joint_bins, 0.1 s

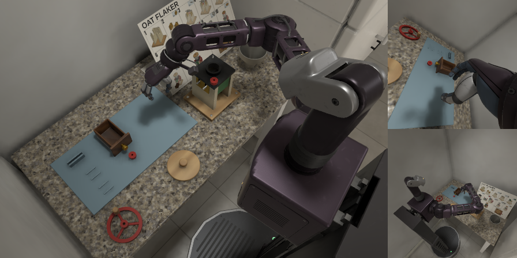R joints 70 51 -74 102 86 -57 -14, 505 -119 207, 0 0 -100, 50 87 0, 42, tips 13 12 104, 20 66 105, 5 67 105, -9 34 55, -18 33 50. Torso joints 793. Base. Camera 71 291 1001, 29 -40 -87, -81 -59 0

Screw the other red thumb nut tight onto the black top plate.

128 128 128 128 128 128 128 133 128 128 128 128 128 128 128 128 128 128 128 128 128 128 128 128 127 118 140
